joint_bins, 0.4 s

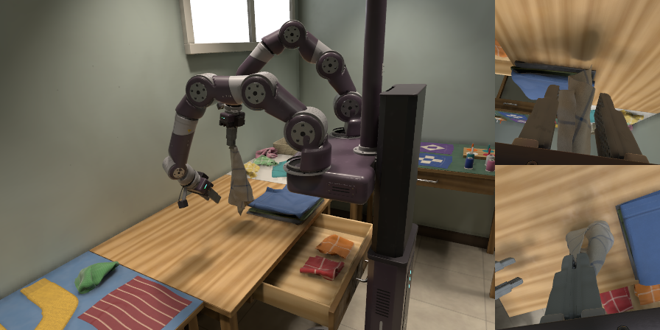R joints -22 25 12 96 -3 38 -147, 479 -30 1153, 15 3 -99, -15 -99 -5, 2. L joints 14 49 26 82 52 53 -153, 456 145 992, -6 -67 -74, 100 -9 0, 39. Torso joints 862. Base. Camera -282 989 1485, 53 -78 -32, -84 -54 -7

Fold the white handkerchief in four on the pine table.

128 139 123 114 133 147 113 15 128 128 128 128 128 128 128 106 128 128 128 128
